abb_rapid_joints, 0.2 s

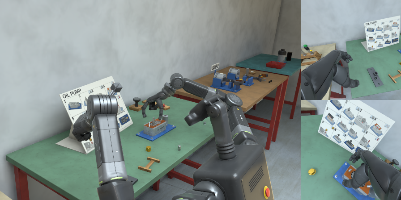R joints 141 51 -95 86 106 -72 28, 617 -220 122, -9 23 -97, 97 25 -3, 69, tips 15 5 124, 24 89 126, 6 89 126, -10 41 64, -22 39 59. L joints 3 109 69 96 115 -89 52, 457 331 260, 8 -49 -87, -99 -17 1, 70, tips 15 -4 125, 24 -89 126, 6 -89 126, -10 -40 66, -22 -39 60. Torso joints 79. Base. Camera -206 965 714, 55 -77 -33, -80 -59 5
T_ROB_R: MoveAbsJ [141.3,50.7,-94.9,86.1,105.8,-72.4,27.9], vmax, fine, tool0;
T_ROB_R: g_MoveTo 68.8;
T_ROB_R: Set_thumb [15.0,4.9,124.2];
T_ROB_R: Set_index [23.8,88.6,125.6];
T_ROB_R: Set_middle [6.0,88.8,125.6];
T_ROB_R: Set_ring [-9.7,40.7,63.9];
T_ROB_R: Set_little [-21.6,39.1,59.4];
T_ROB_L: MoveAbsJ [3.3,109.0,68.8,96.4,115.5,-88.6,51.7], vmax, fine, tool0;
T_ROB_L: g_MoveTo 70.0;
T_ROB_L: Set_thumb [14.7,-4.3,124.7];
T_ROB_L: Set_index [23.9,-89.3,125.5];
T_ROB_L: Set_middle [6.3,-89.4,125.6];
T_ROB_L: Set_ring [-10.2,-40.4,66.3];
T_ROB_L: Set_little [-21.6,-38.6,59.6];
Set_torso [78.8];
Set_base [0.0,0.0,0.0];

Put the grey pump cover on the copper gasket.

T_ROB_R: MoveAbsJ [137.8,49.8,-91.6,85.2,113.1,-70.7,22.9], vmax, fine, tool0;
T_ROB_R: g_MoveTo 70.2;
T_ROB_R: Set_thumb [15.0,4.1,124.1];
T_ROB_R: Set_index [24.0,88.8,125.7];
T_ROB_R: Set_middle [6.2,88.9,125.4];
T_ROB_R: Set_ring [-9.7,40.8,65.5];
T_ROB_R: Set_little [-21.3,39.4,59.1];
T_ROB_L: MoveAbsJ [3.3,108.9,68.8,96.5,115.4,-88.6,51.7], vmax, fine, tool0;
T_ROB_L: g_MoveTo 70.2;
T_ROB_L: Set_thumb [14.9,-3.6,124.6];
T_ROB_L: Set_index [23.9,-89.1,125.5];
T_ROB_L: Set_middle [6.2,-89.3,125.6];
T_ROB_L: Set_ring [-10.3,-40.6,66.0];
T_ROB_L: Set_little [-21.1,-39.1,59.3];
